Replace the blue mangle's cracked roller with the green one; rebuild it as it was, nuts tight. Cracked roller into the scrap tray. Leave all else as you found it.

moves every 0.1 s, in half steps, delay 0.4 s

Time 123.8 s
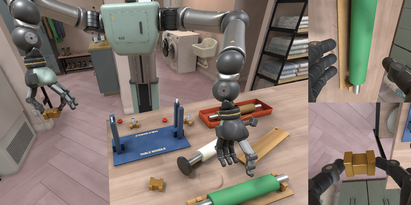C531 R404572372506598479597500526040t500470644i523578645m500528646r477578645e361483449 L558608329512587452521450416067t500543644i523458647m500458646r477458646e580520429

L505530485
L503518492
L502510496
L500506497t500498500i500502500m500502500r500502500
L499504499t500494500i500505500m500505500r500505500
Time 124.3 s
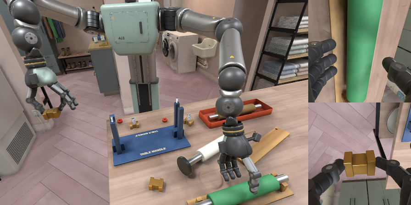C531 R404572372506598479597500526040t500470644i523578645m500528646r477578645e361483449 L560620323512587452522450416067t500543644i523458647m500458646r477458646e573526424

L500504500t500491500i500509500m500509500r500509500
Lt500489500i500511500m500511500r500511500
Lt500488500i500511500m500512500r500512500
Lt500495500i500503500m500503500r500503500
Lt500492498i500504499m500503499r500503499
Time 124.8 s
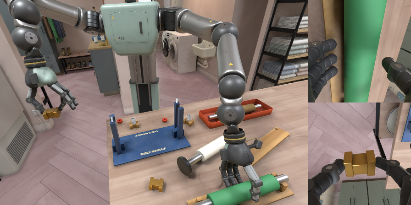C531 R404572372506597479597500526040t500470644i523578645m500528646r477578645e361483449 L560623321512587452522450416064t500542644i523460647m500460646r477460646e570528423

Lt500481495i500509498m500509498r500509498
Lt500471489i500516496m500516496r500516496
L500496503t500471489i500516496m500516496r500516496
L500492503t500470488i500518495m500518495r500518495
L498484504
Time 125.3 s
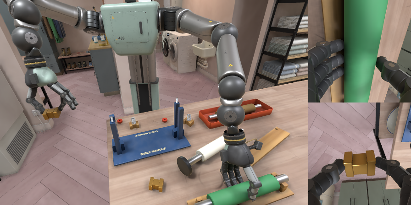C531 R404572372506598479597500526040t500470644i523578645m500528646r477578645e361483449 L560623321512587452522450416044t500531644i523470647m500470646r477470646e570529423

L498470504
L498456504
L490440512
L478430523503498500500
L460426537508498503500
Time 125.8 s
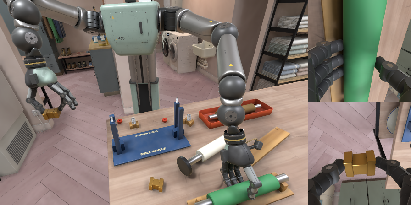C531 R404572372506598479597500526040t500470644i523578645m500528646r477578645e361483449 L560622321512587452522450416041t500529644i523471646m500471646r477471646e571527423

L440428550513500505500
Re507502496 L430434560515500505500e493460495
L425442567517500503500e485466490
L422450569518500505500e481474488
Re503508494 L420454569518500505500e475474488
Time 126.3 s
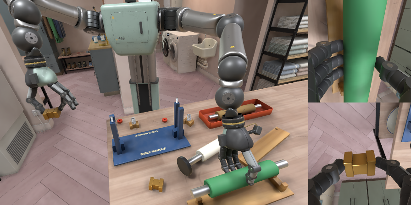C531 R404572372506598479597500526040t500470644i523578645m500528646r477578645e361483449 L554606326511589455523454414041t500529644i523471646m500471646r477471646e576518425

L418458571518500505500e471468486
L418458571518500505500e465454486
L417456572518500505500e458436487
L420458572518500505500e451430488
L421458571518500505500e449430492
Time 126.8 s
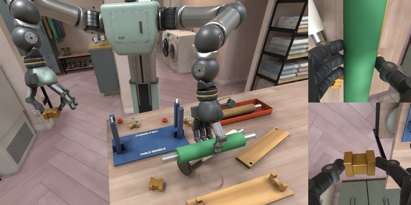C531 R404573372506598479597500526040t500470644i523578645m500528646r477578645e361484449 L534592344508595469524468408041t500529644i523471646m500471646r477471646e573509424

L420456572518500505500e446432495
L421458571518500505500e446440498
L421458571518500505500e445444499
L424464568515500505500e452462498
L427470565513500505500e455470498
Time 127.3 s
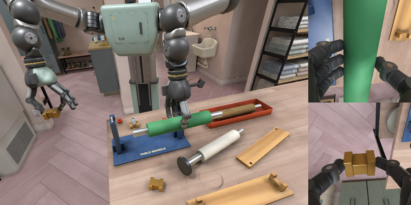C531 R404572372506598479597500526040t500470644i523578645m500528646r477578645e361484449 L512582363504599485525484404041t500529644i523471646m500471646r477471646e562491422

L443488553510500502500e460478499
L459502538506500503500e470490495
L478524523e482510489
L494536511
L501534507
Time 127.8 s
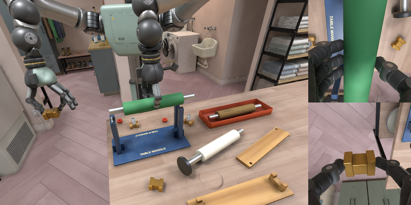C531 R404572372506598479597500526040t500470644i523578645m500528646r477578645e361484449 L494574379501600497525497403041t500529644i523471646m500471646r477471646e553481423

L503522503500500500500
L501510504
hold
hold
hold
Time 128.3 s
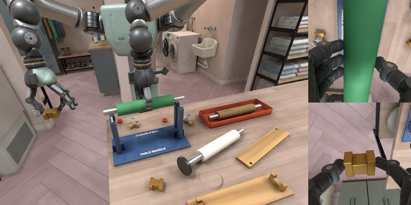C531 R404572372506598479597500526040t500470644i523578645m500528646r477578645e361484449 L488581385500600500525500403041t500529644i523471646m500471646r477471646e549483421

L501496501
L501504499
L501516499
L503532500
L503542503
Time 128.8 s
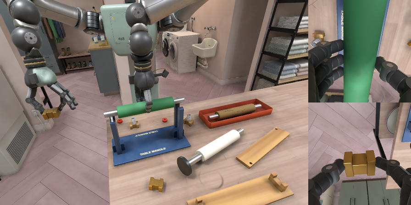C531 R404572372506597479597500526040t500470644i523578645m500528646r477578645e361484449 L488582385500600500525500403041t500529644i523471646m500471646r477471646e549484421

L503548503
L503552503499500499500
L503552503
L501550501
L501550501
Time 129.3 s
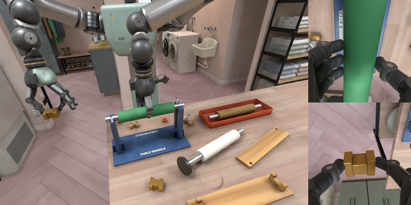C531 R404572372506598479597500526040t500470644i523578645m500528646r477578645e361484449 L487591384500600500525500403041t500529644i523471646m500471646r477471646e549489418

L503550503
L503546503500500500500
L503542503
L501530501
L501520501
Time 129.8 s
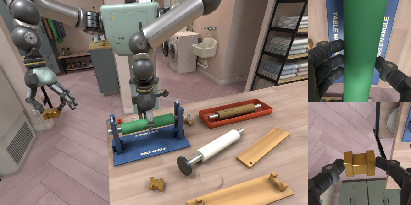C531 R404572372506597479597500526040t500470644i523578645m500528646r477578645e361484449 L488606384500600500525500403041t500529644i523471646m500471646r477471646e546499415

L501510501
L503506503
L503504503
L501504501
L500500503
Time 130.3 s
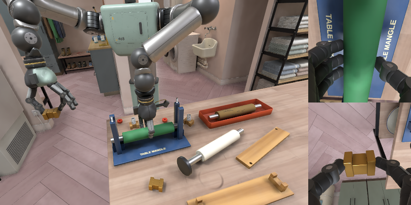C531 R404572372506598479597500526040t500470644i523578645m500528646r477578645e361484449 L488615384500600500525500403041t500529644i523471646m500471646r477471646e545504414

hold
hold
L501500501t500473491i500506499m500514497r500512498
Lt500492502i500492503m500500503r500496502
Lt500515507i500460501m500478505r500459501
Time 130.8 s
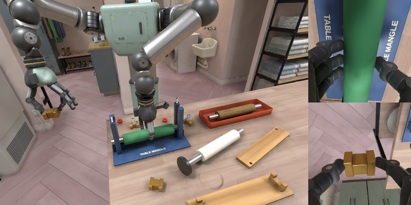C531 R404572372506597479597500526040t500470644i523578645m500528646r477578645e361484449 L488617384500600500525500403041t500529644i523471646m500471646r477471646e545505414

L501502504t500541503i500443492m500462501r500443492
Lt500545499i500440480m500466498r500439480
Lt500534495m500476495r500462481
Lm500488497
Lt500507497i500493494r500492494
Lt500505498
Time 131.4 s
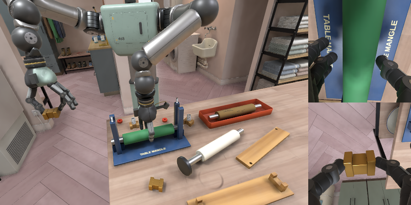C531 R404572372506598479597500526040t500470644i523578645m500528646r477578645e361484449 L487617384500600500525500403089t500550650i523425646m500443651r477426646e545505414

L503494503t500499499m500504500r500499499
L503486503t500495500m500508500
L500470503t500491500m500510500
L500454503t500490499m500510499
L500444500500498500500t500491499m500510499
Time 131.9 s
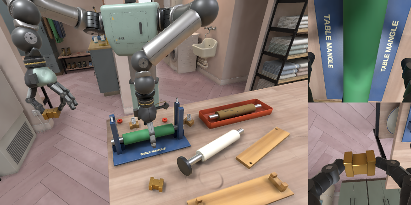C531 R404572372506597479597500526040t500470644i523578645m500528646r477578645e361484449 L487617384500600500525500403126t500574646i523398630m500426647r477397629e545505414

L502442493496492501500t500492499m500510499
L505450479491484503500t500493500m500510500
L508460462487474504500t500494500m500511500
L512474442483460508500t500493500m500511500
L514484424478450512500t500492500m500512500e513506502
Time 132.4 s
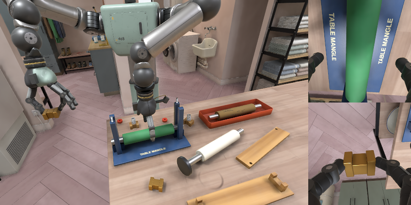C531 R404572372506597479597500526040t500470644i523578645m500528646r477578645e361484449 L488607384500600499526499404102t500562645i523397629m500442647r477398629e547498415

L517496413475444515500t500491500m500505500e510516499
L518504407474442519500t500491500m500505500e514530498
L516514411474444522500t500491500e513538496
L516524411474446525500t500491500
L516534420478450526500t500499500i500501501m500507500r500501501
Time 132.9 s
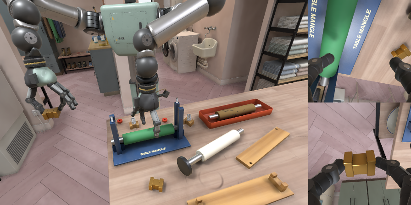C531 R404572372506597479597500526040t500470644i523578645m500528646r477578645e361484449 L489599370496599486553490416079t500554645i523397629m500457646r477397629e551497417

L514542435481456526500t500489499i500505504m500523496r500505504
L510548452484466521500t500499500i500499500m500499500r500499500
L508552473488478514500t500498500m500493501
L502542490493490507500
L500530500i500499499r500499499
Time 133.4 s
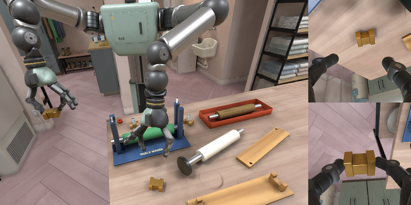C531 R404572372506597479597500526040t500470644i523578645m500528646r477578645e361484449 L493606343490591460592493461061t500543645i523398629m500464646r477398630e556510416

L500516503
hold
hold
hold
L500504503
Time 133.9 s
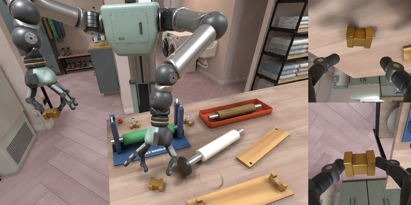C531 R404572372506597479597500526040t500470644i523578645m500528646r477578645e361484449 L495617337489587452597499476060t500540645i523397629m500462647r477398629e555519416

L497512503499498501500
L497524503499496501500e482516495
L496534501499496501500e479522495
L496532501e479522495
L500524503
L503514503
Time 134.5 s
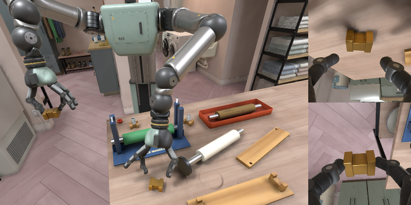C531 R404572372506597479597500526040t500470644i523578645m500528646r477578645e361484449 L494619337488587451597500476060t500540645i523397629m500462647r477398629e555520415

L501510504t500498500m500502500
L501506504t500495500m500505500
L500504503t500491500m500509500
Lt500489500m500511500
L500500503t500495500m500504500
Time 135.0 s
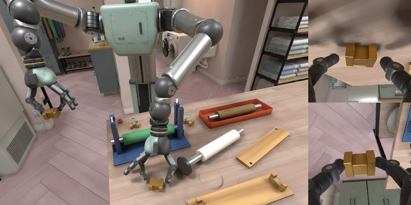C531 R404572372506598479597500526040t500470644i523578645m500528646r477578645e361484449 L494627337489586451598500478060t500540645i523397629m500462647r477398629e552524415

Lt500492498i500502502m500511497r500502502
Lt500482494i500505504m500527490r500504504
Lt500472490i500506505m500541481r500506505
Lt500472489i500506505m500541480r500506505
L500494503t500470489i500506505m500543479r500506505
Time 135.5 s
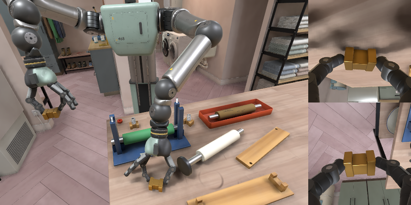C531 R404572372506597479597500526040t500470644i523578645m500528646r477578645e361484449 L494628337489586451598500478044t500532645i523397629m500470647r477398629e552525415

R511494506 L500486503i500507505r500507505
R525494507 L501474504500498500500i500507505
R548494507 L504456510t500471489i500507504r500506504
R568492511 L509438519500496500500i500507504r500507504
R591490513497500500500e551492469 L514422536500490500500i500507504
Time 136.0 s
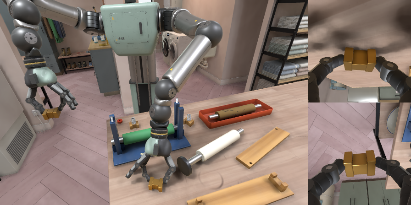C531 R404572372506598479597500526040t500470644i523578645m500528646r477578645e361484449 L494628337489586451598500478040t500530644i523405636m500472646r477405636e552525415

R604488512e561492465 L522416553501486501500i500507504r500505503
R610488513e568494464 L526420566501484501500i500506503r500505502
R608490514499498499500e571496467 L528426572501482499500
R604492512e570500470 L528432575501480499500
R596494512e568504473 L530434579501480501500i500502501r500503501
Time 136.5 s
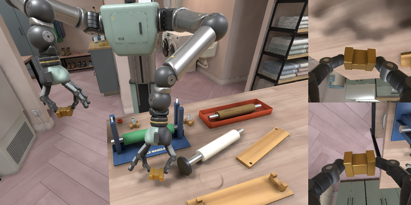C531 R421572374506597478597500526040t500470644i523578645m500528646r477578645e371482443 L496614342491587451599500483040t500530644i523416642m500472646r477415642e560515417

R575500510499500499500e556506478 L531434583500480500500
R551510510e540508484 L532436582501482499500
R525522507 L530436582501482499500e518444522
R507532505t500528490m500456477 L528436583500480500500e503420524
R498530504 L528436583499480499500e497406530
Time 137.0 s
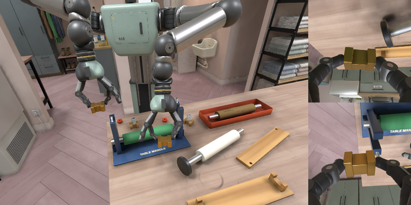C531 R448570376506597478596500527040t500470644i523578645m500528646r477578645e386481437 L504596359498587450600501498040t500530644i523421645m500472646r477420644e570507422

R496522504 L528440580499482499500e494406535
R498510504 L528450575500484500500e499424537
L527464568500488500500e503454530
L521486552501492499500e506482516
L513502534e503498503
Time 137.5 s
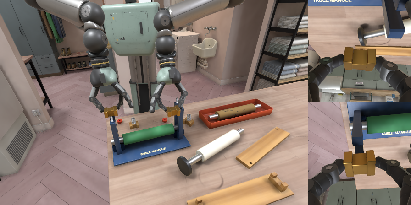C531 R455578377507597477596500527040t500470644i523578645m500528646r477578645e392485433 L514578383508586450599501517040t500530644i523422645m500472646r477422644e574484432

L506522519e496512490
L500536508e491520481
R496496504 L497534506e491520481
L498522504e492514488
hold
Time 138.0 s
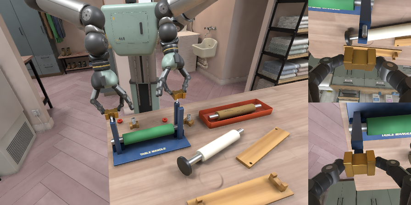C531 R455579377507597477596500527040t500470644i523578645m500528646r477578645e392486433 L520574396512586451597501524040t500530644i523422645m500472646r477422644e576479436

hold
hold
hold
L497498503
hold
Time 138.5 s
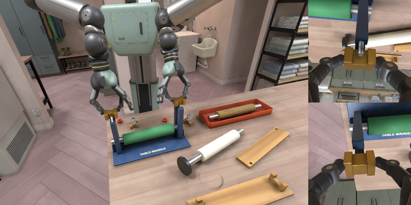C531 R455579377507597477596500527040t500470644i523578645m500528646r477578645e392486433 L520581396512586451597501524040t500530644i523422645m500472646r477422644e574482433

R497498503
R496498504
R496496504
hold
hold
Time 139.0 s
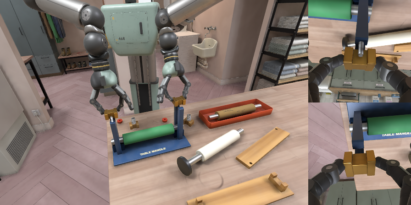C531 R455579377507597477596500527040t500470644i523578645m500528646r477578645e392486433 L520581396512586451597501524040t500530644i523422645m500472646r477422644e575482433

R497496503t500530489m500457479 L497496506497498497500
R497498503 L497498508493498495500
R497500506 L495500507493498495500
R497502506 L497502506
R498502504 L498502504
R500502503499500501500 L498502504
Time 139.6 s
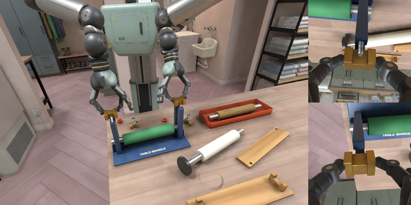C531 R455580377507597477596500527040t500470644i523578645m500528646r477578645e392486433 L520581396513586450597500525040t500530644i523422645m500472646r477422644e572481432

R500502503 L498502504
R498502504 L498504504
R498502504 L498504504
R497494503 L497494506
R497492503 L497492506
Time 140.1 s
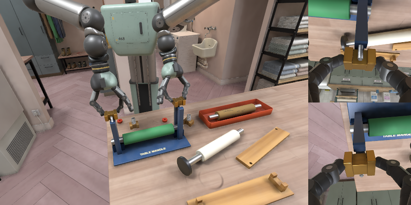C531 R455581377506597477596500527040t500470644i523578645m500528646r477578645e392487433 L520583397514584448597499526040t500530644i523422645m500472646r477422644e570482430

hold
L498496504
hold
hold
L497492503
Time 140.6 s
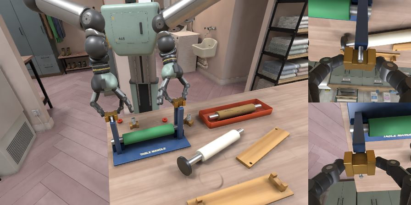C531 R455582377506597477596500527040t500471644i523578645m500528646r477578645e392487433 L520583397514584448597499526040t500530644i523422645m500472646r477422644e570482430

R498496504 L498488504
L498486504
L497486503
hold
hold
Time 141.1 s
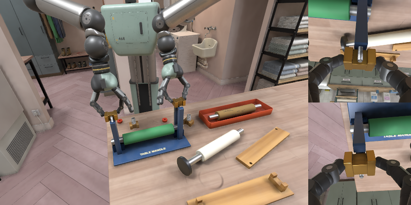C531 R455582377506597477596500527040t500471644i523578645m500528646r477578645e392487433 L520583397514584448597499526040t500530644i523422645m500472646r477422644e570482431

hold
hold
hold
L497496506
hold
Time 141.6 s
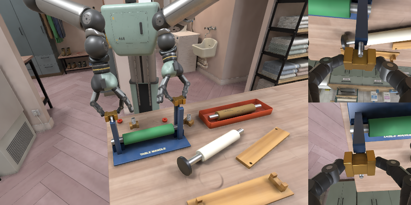C531 R455582377506597477596500527040t500471644i523578645m500528646r477578645e392487433 L520581397514584448597499526040t500530644i523422645m500472646r477422644e571481431

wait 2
L497498503
R498498504 L497500503
R498502504 L497500506
R498502504 L497502506
R497502503 L498502504
R497500503 L497502503
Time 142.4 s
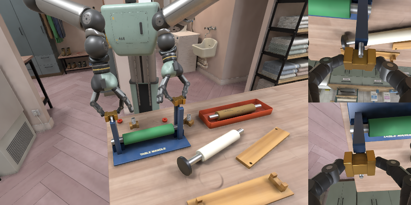C531 R455582377506597477596500527040t500471644i523578645m500528646r477578645e392487433 L520581397514584448597499526040t500530644i523422645m500472646r477422644e570481431

R498500504 L498504504
L498504504
R497494503 L498496504
hold
L497494506
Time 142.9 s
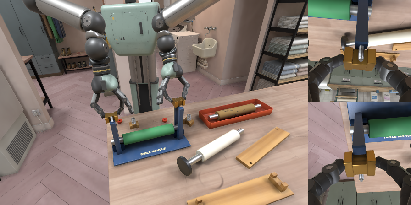C531 R455583377506597477596500527040t500471644i523578645m500528646r477578645e392488432 L520583397514584448597499526040t500530644i523422645m500472646r477422644e570482430

hold
hold
hold
L497498503
L497500503
